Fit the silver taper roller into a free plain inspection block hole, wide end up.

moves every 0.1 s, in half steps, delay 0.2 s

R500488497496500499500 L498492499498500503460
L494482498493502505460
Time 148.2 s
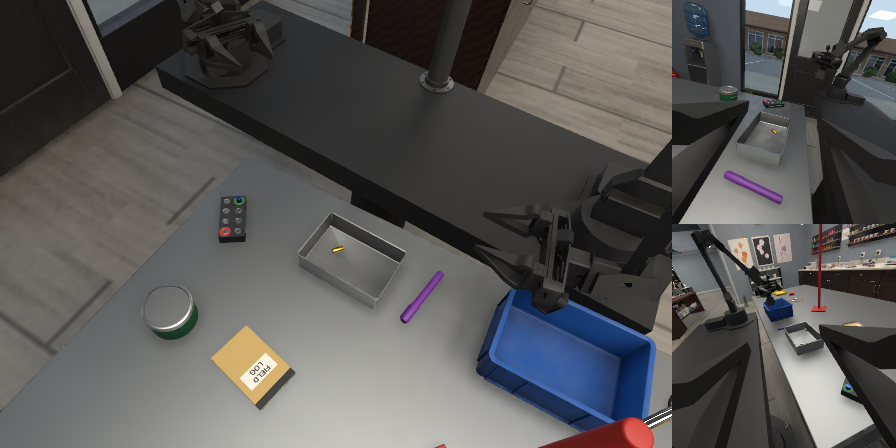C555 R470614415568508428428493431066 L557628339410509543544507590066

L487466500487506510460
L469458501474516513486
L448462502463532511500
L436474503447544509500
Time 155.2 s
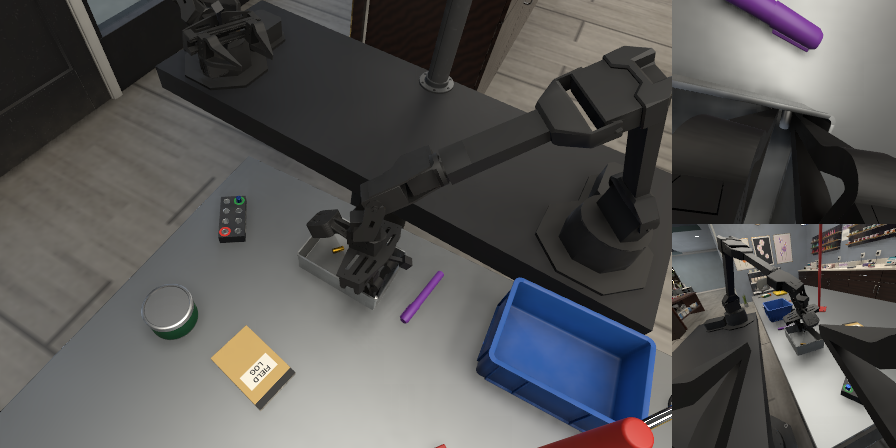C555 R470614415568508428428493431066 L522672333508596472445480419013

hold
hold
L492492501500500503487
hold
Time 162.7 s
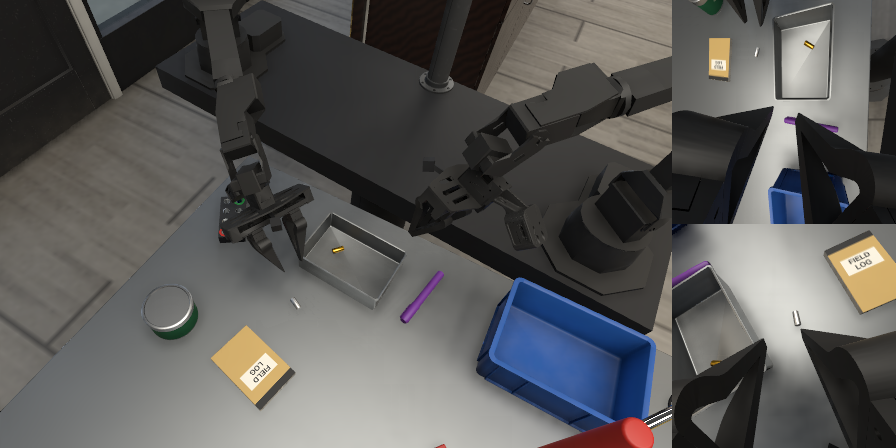C555 R487659340537581455420503440034 L535630338459591488570539559022

hold
R508478481
hold
R507474488494500498485
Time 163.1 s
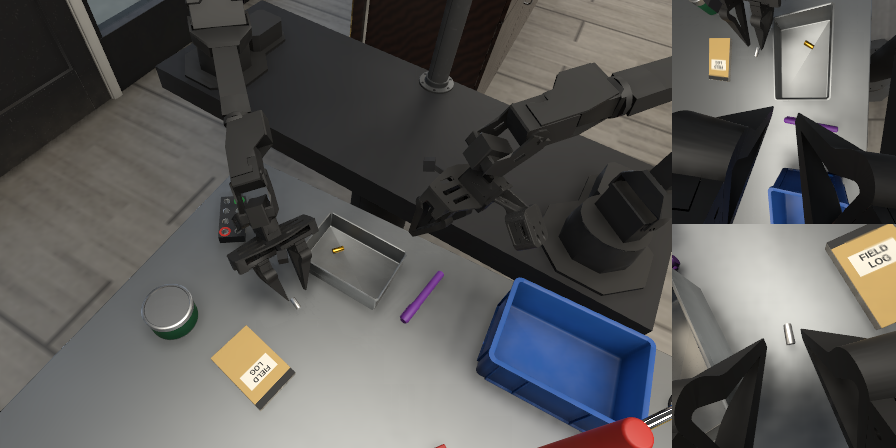C555 R489670331535582454419501441034 L535630338459591488570540559022

R500478487495502496500
R491484485499506494500
R487488484503508492500
R485492483503508492500
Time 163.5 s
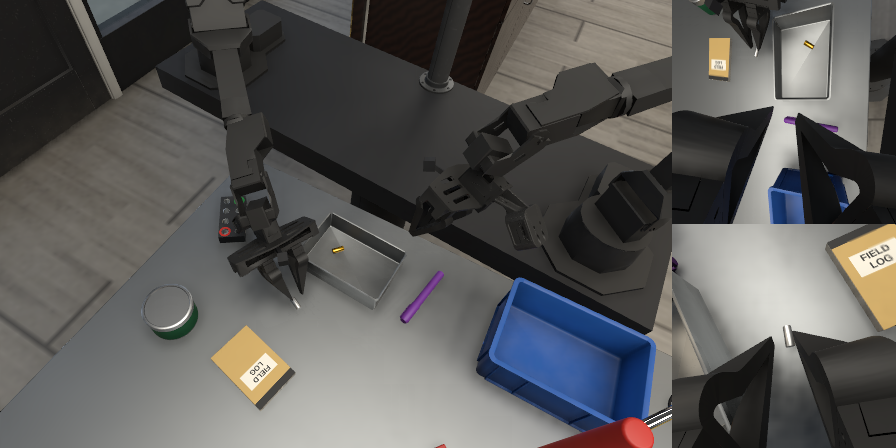C555 R489670331535582454419501441019 L535630338459591488570540559022

R487494484502506494500
R492494488
R496490489497502498500
R497486490
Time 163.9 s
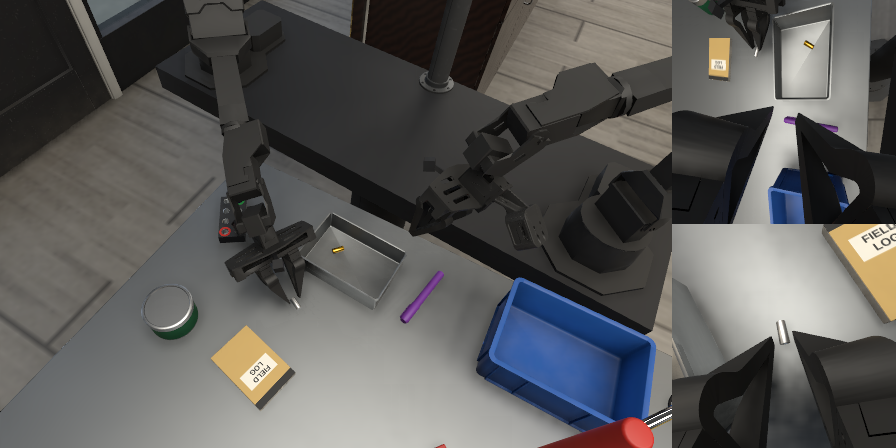C555 R487674331535583457418505443019 L535630338459591488570540559022

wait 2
R503482490494502498497
R509476489494500498500
hold
R512478492494498498500
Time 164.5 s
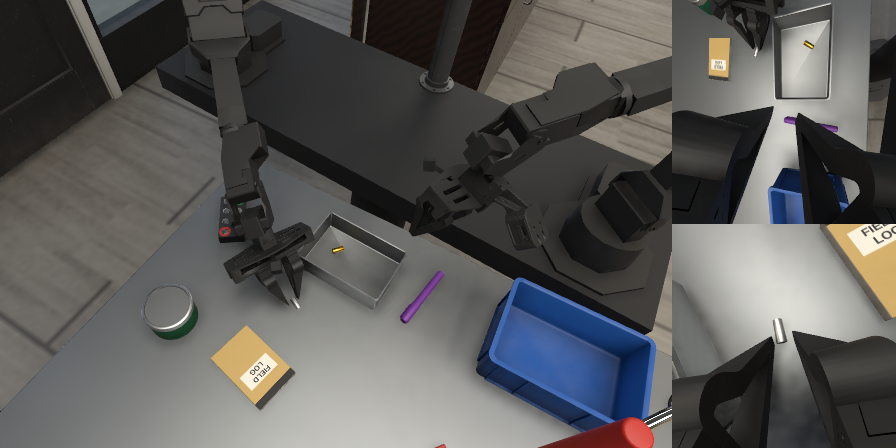C555 R487674331536583457418506444018 L535630338459591488570540559022

hold
hold
R511478493
R511476493495500496500
R511478493
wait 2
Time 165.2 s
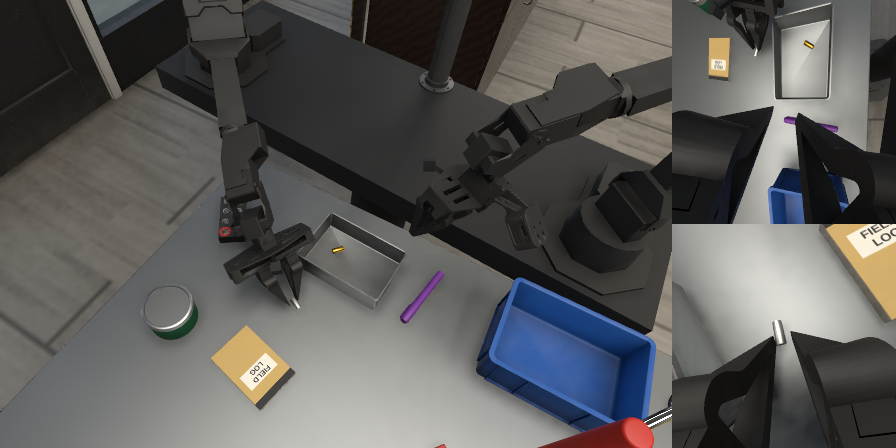C555 R487674330536582456418506444016 L535630338459591488570539559022

R508480493494500498484
hold
R508480493
hold
hold
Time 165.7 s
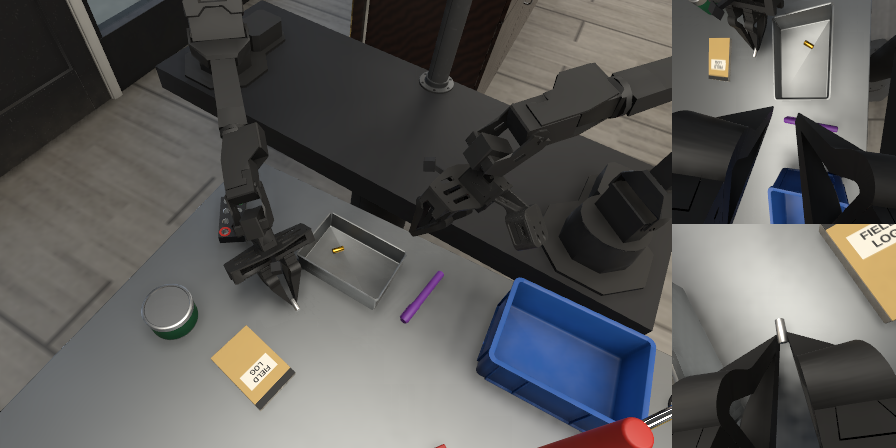C555 R487674330536582456417506444009 L535630338459591488570539559022

hold
R508446496492500497500
R505414497487498500500
R500380500483484515500
R493352502477470533500
R484358518482456552500
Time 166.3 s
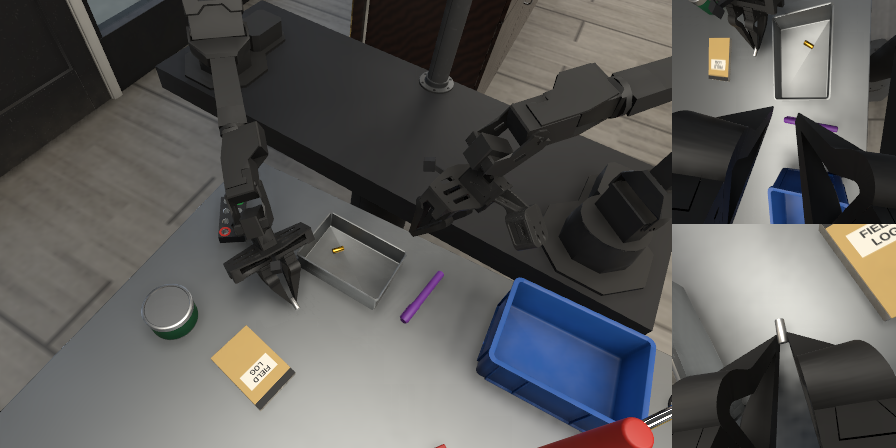C555 R487673331536582456418506444009 L535630338459591488570539559022

R477376533489452563500
R470404550498452570500
R464424561507454575500
R460436563512458576500
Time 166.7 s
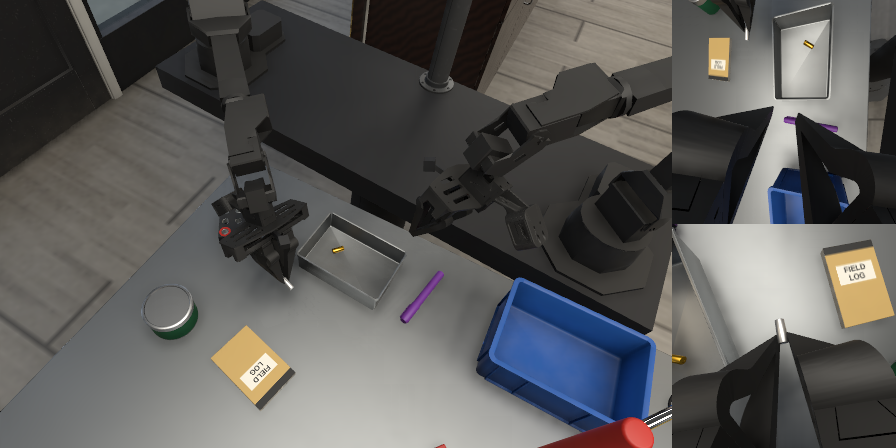C555 R484663335524588460431486429009 L535630338459591488570539559022

R458446566515460578500
R456458562519462579500
R453470562525466581500
R453474562529470582500
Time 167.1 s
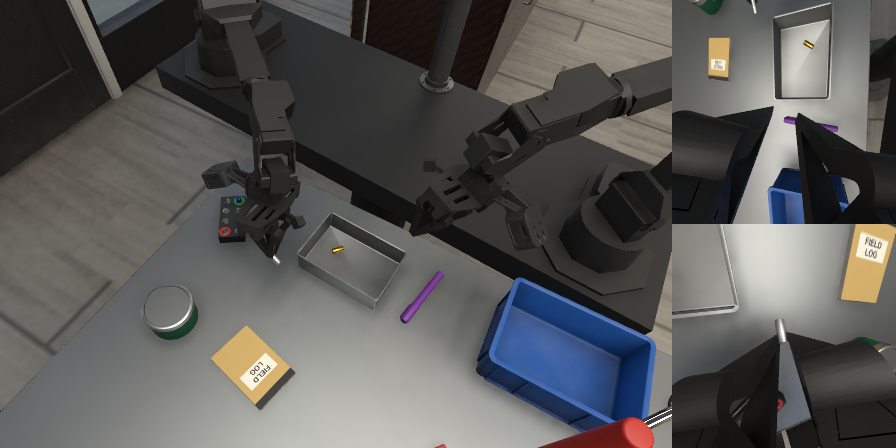C555 R476660347489596473465471411009 L535630338459591488570539559022

R452480561532472582500
R452480561534476583500
R452476561533480580500
R453476565530486565500
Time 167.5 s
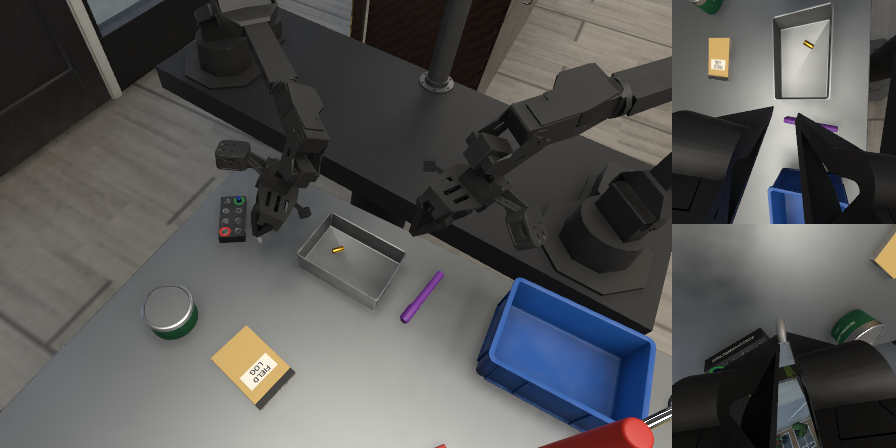C555 R468659357451586485493479402009 L535630338459591488570539559022

R457476563527492547500
R468490546519496528500
R481496524510498516500
R493492505502498507500
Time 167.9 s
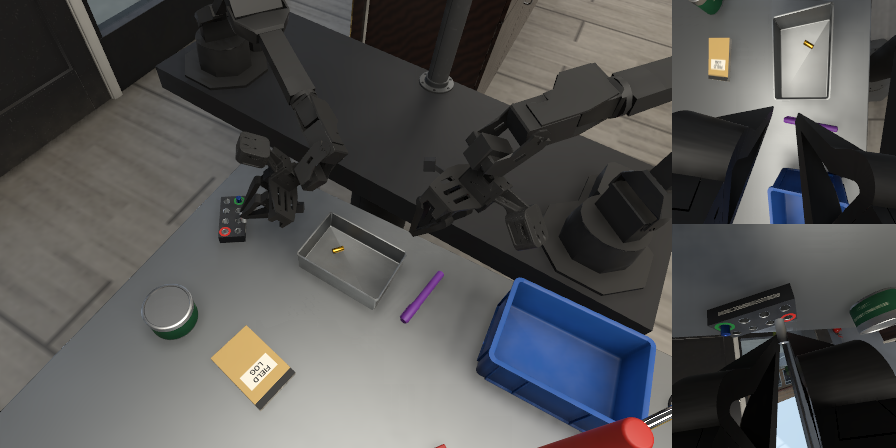C555 R461660368425566496505499400009 L535631338459591488570539559022

hold
hold
R496494499
R492498501499500502500
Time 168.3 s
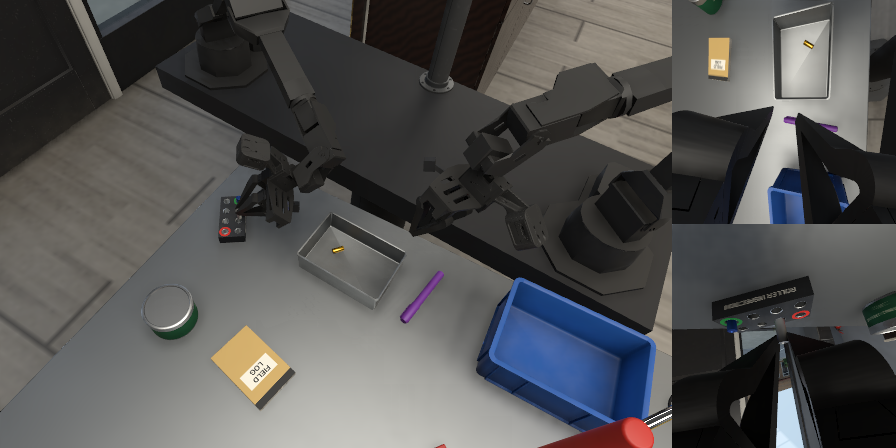C555 R459661370423563498505502400009 L535631338459591488570539559022

R489502501
R490500500
R490498497
R491496495
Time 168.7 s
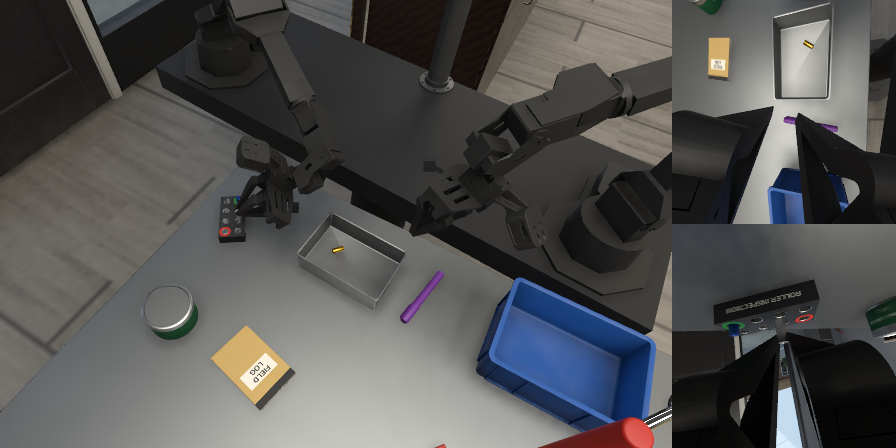C555 R458663371422563498506503400009 L535631338459591488570539559022

hold
hold
hold
hold
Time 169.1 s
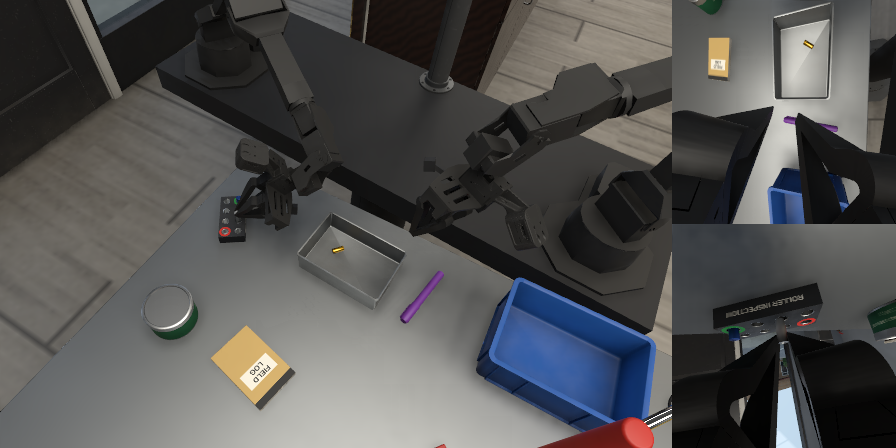C555 R458664371422563498506503400009 L535631338459591488570539559022

R498476493493502499500
R499464489488502498500
R499460489
R500460487487500497500
R500460487
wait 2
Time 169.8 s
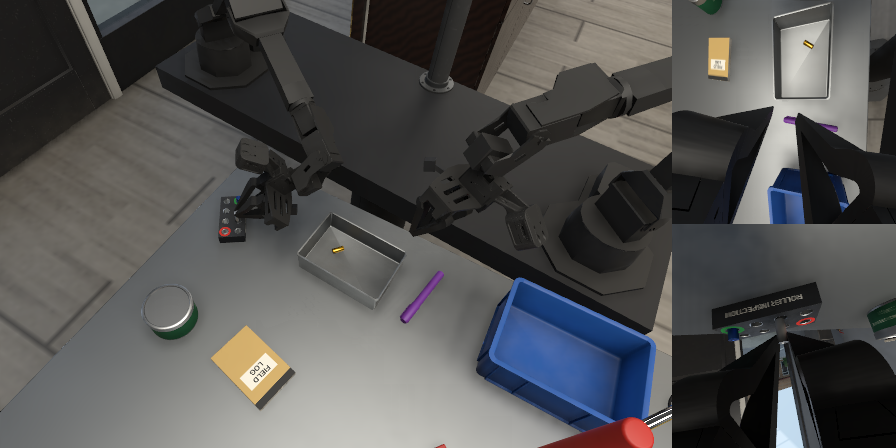C555 R458664371422563498505502400009 L535631338459591488570539559022

hold
R499474492493500499500
R499488492494500501500
R501496493496500499500
R501502496
R501506496
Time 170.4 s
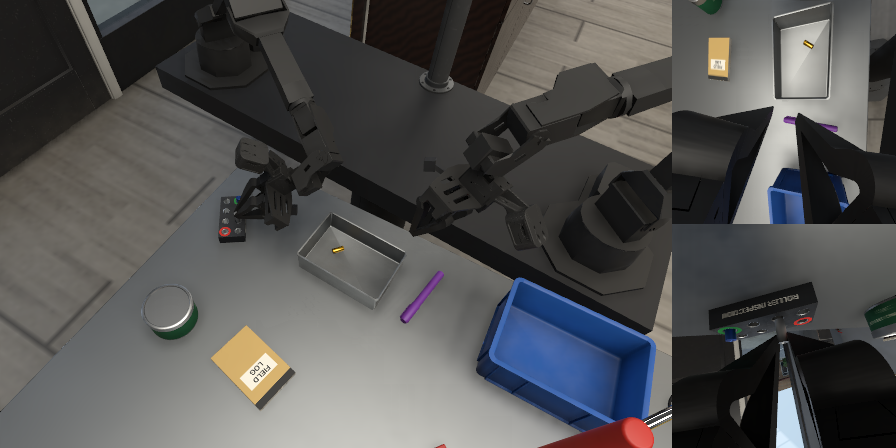C555 R458664370422563496505501400009 L535631338459591488571539559022

R501510496
R501512496498500499500
R500514497
hold
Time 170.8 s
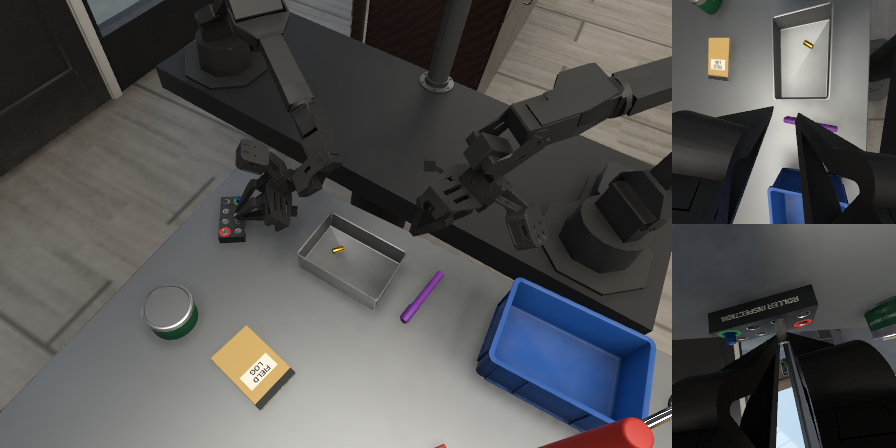C555 R458664370422563496505500400009 L535631338459591488571539559022

hold
hold
R498492496497502500510
hold
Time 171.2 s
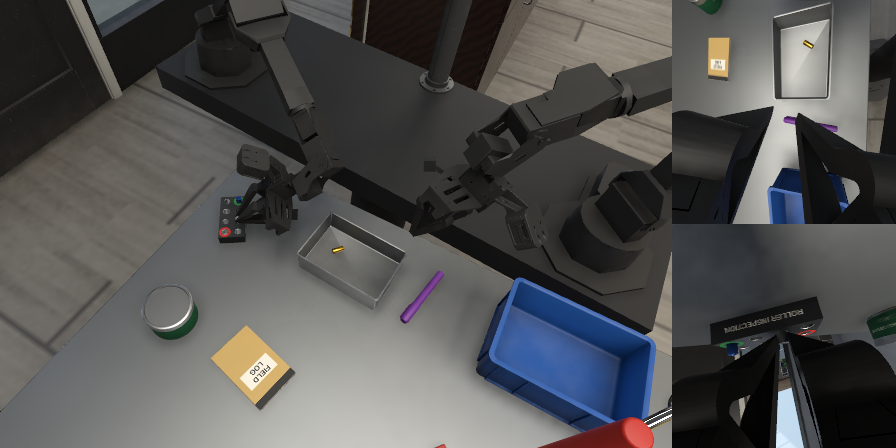C555 R458667370422563496506501400009 L535631338459591488571539559022

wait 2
R501492496497500498500
R501492493
R506474492495498496500
R513444493494498495500
R529412495
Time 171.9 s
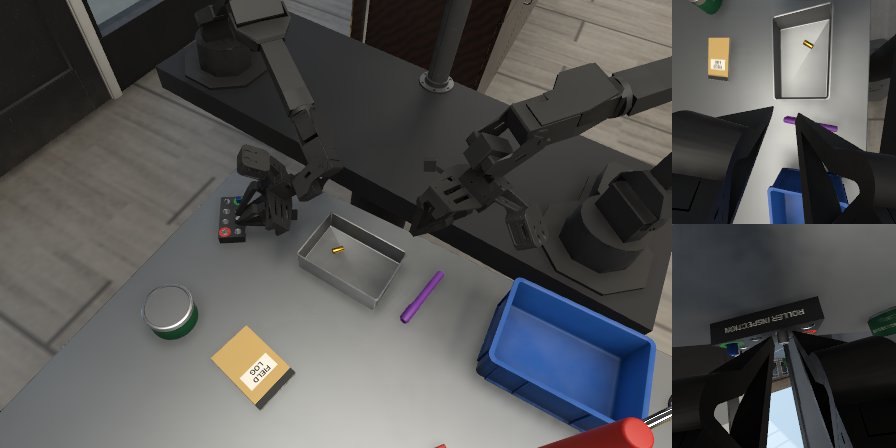C555 R458667370422562497505501400019 L535631338459591488571539559022

R548378497
R567362499
R576368501491498495500
R570386502492498497500
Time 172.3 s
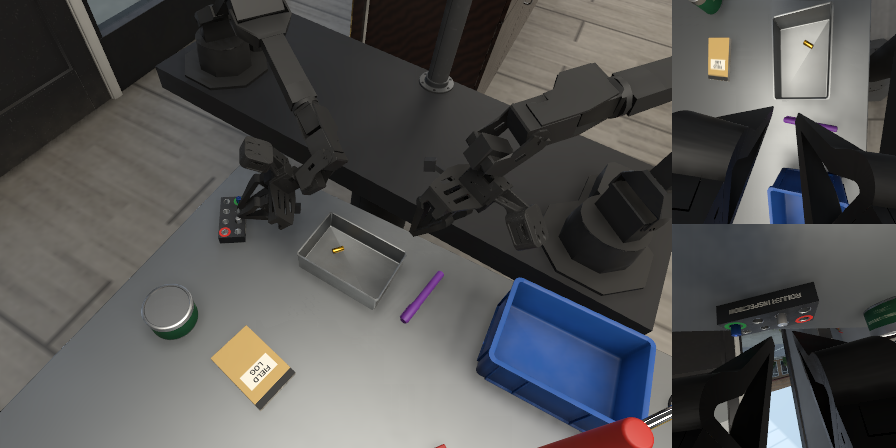C555 R460660370422562498505503400019 L535631338459591488571539559022

R556404501
R536432500
R520458498
R510472497
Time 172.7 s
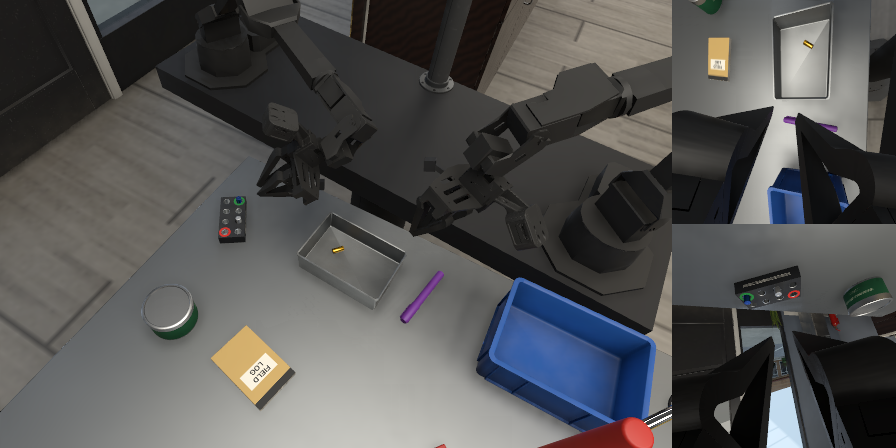C555 R470647371423563496507502400019 L535631338459591488571539559022

hold
hold
R505480497496498499500
hold
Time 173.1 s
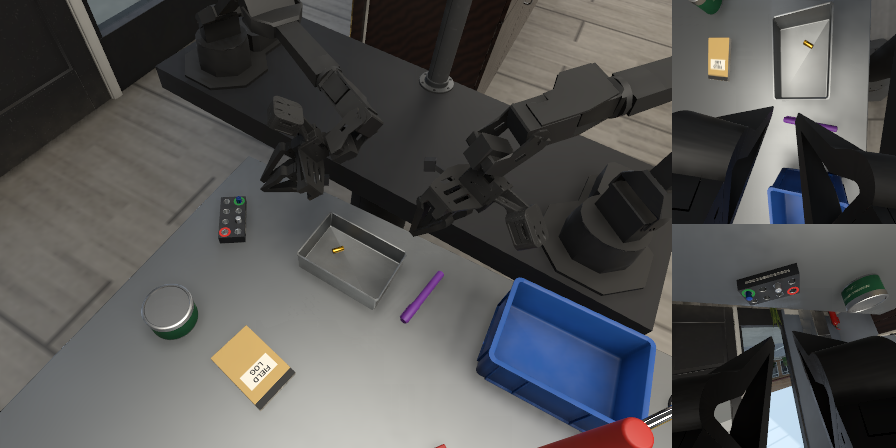C555 R472644372422563497506502400019 L535631338459591488571539559022

hold
hold
hold
hold
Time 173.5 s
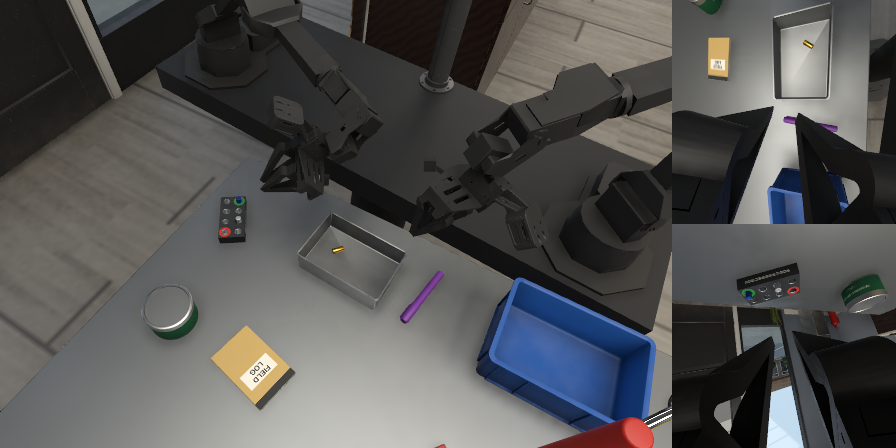C555 R472644372422563497506502400019 L535631338459591488571539559022

hold
hold
hold
hold
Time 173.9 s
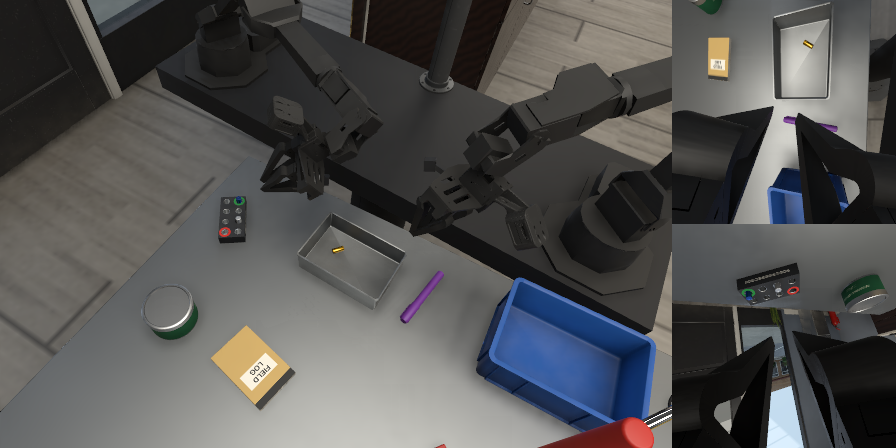C555 R472644372422563497506502400019 L535631338459591488571539559022

done
